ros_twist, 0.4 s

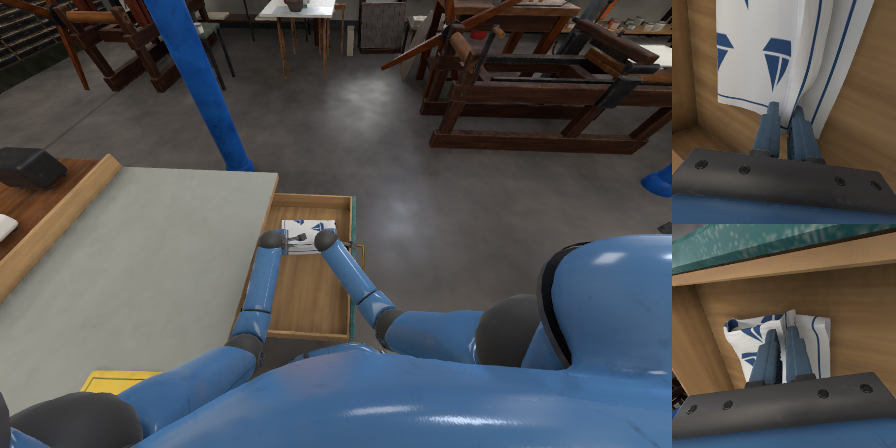R 573 -94 728, 48 -18 -86, -85 15 -50, 11. L 606 98 729, 49 -8 -87, -86 15 -50, 15. Base. Head -11 55. Camera 101 -14 1542, 56 -11 -82, -20 -98 0

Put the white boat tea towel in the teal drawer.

right_twist: {linear: {x: -0.019, y: 0.005, z: 0.011}, angular: {x: 0.00, y: 0.00, z: 0.00}}
right_gripper: {position: 0.039}
left_twist: {linear: {x: -0.019, y: 0.004, z: 0.013}, angular: {x: 0.00, y: 0.00, z: 0.00}}
left_gripper: {position: 0.040}
cmd_vel: {linear: {x: 0.000, y: 0.000}, angular: {z: 0.000}}
head: {pan: 0.00, tilt: 0.00}
